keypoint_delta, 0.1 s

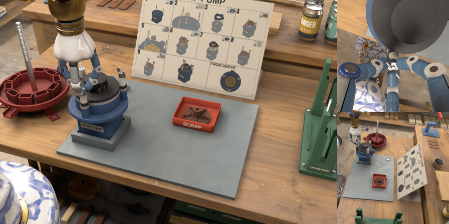R -201 521 752, 1 100 0, 89 -1 -45, 11, tips 0 -14 146, 12 7 145, -11 6 145. Base. Camera 1530, 0 62 79, 100 -1 0

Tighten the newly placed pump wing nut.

R501500501515500503483501498t500509496i489494494m510495495 B500500500
